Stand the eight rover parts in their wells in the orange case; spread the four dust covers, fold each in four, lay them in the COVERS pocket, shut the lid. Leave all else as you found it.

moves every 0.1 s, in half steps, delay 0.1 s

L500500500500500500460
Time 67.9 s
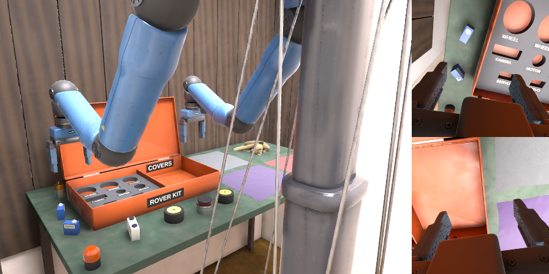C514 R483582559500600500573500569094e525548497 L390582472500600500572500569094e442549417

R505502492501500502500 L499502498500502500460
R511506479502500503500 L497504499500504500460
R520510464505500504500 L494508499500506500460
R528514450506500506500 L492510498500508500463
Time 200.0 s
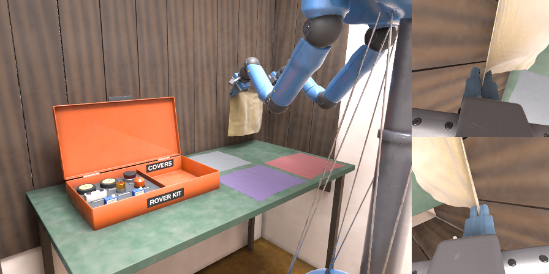C514 R586544702445570545456429556002e646544612 L534544660467570563545570445006e570539553

hold
hold
hold
hold
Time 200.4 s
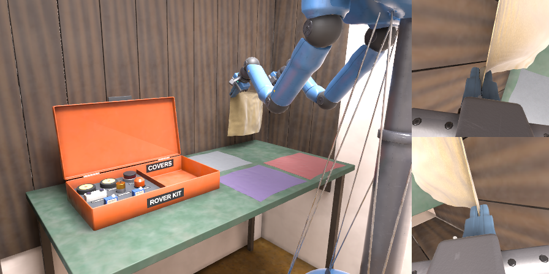C514 R586544702445570545456429555002e646544612 L534544660467570563545570445006e570539553

R498508513502502499500 L487506506501500502500
R490518525 L477516516
R483526534 L470524523
R482530539502502499500 L466528528
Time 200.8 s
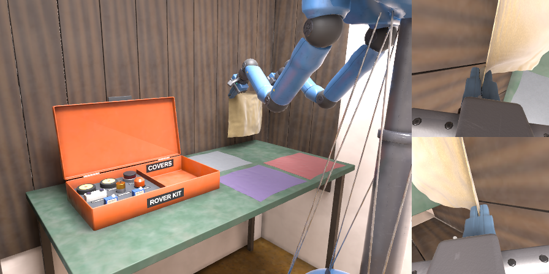C514 R584546705445570545456429555002e645543613 L531546662467570563544571445006e569538554

R485536537 L468534524
R492540529 L474538516
R506542510 L489542497
R519544493 L502542480
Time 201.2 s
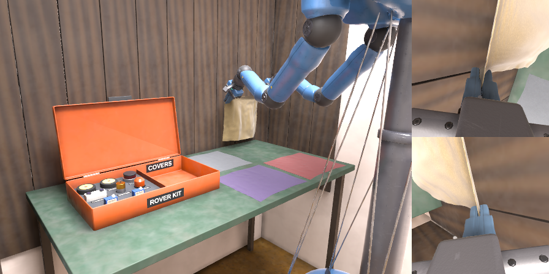C514 R579555711445570545455429555002e643540616 L526555668467570563544571445006e567535557

R527546483 L511544472
R531544481 L512542469
R531542481 L513544468
R531542481 L513544468
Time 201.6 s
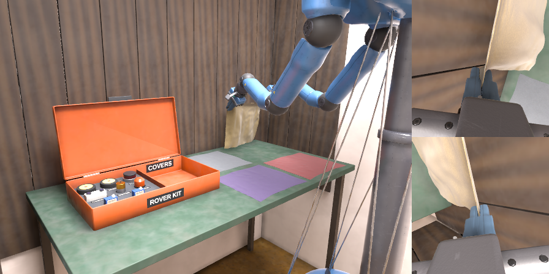C514 R583565706445570545456429555002e647546610 L530564663467570564544571445006e569541552

R530542479 L512542467
R531540478 L514540466
R533538477 L516538464
R534538475 L517536463
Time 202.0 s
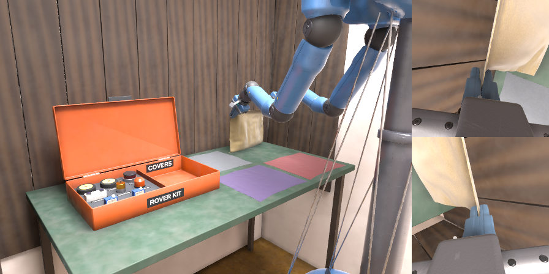C514 R588574700445570545456429555002e651551603 L535574657467570563544571445006e573547545

R535538474 L519536462
R535536474 L518538461
R534536475 L516538462
R533536477 L517538463
